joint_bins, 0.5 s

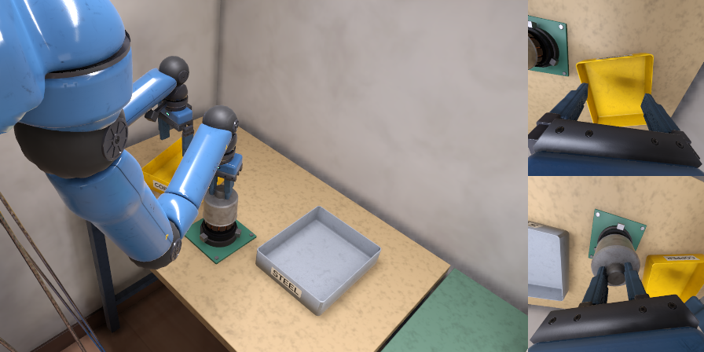R joints -27 18 93 0 -103 0, 512 1 1028, 11 5 -99, -45 89 0, 31. L joints 2 19 91 0 -111 -2, 544 230 1032, 0 0 -100, 0 100 0, 94. Torso joints 845. Base. Camera -97 -648 1810, 59 50 -63, 70 -71 10

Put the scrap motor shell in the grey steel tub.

137 136 152 127 99 126 1 128 128 129 128 128 128 255 128 128 128 128
